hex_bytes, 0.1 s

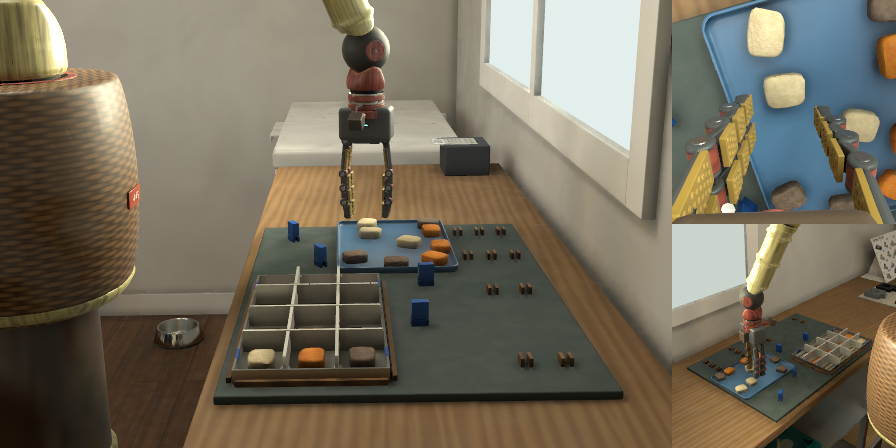R 49 407 1515, 0 100 -1, 98 0 -21, 52. Camera 487, -1 28 96, 100 2 0

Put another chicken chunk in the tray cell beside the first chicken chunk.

8208048128008008009A4
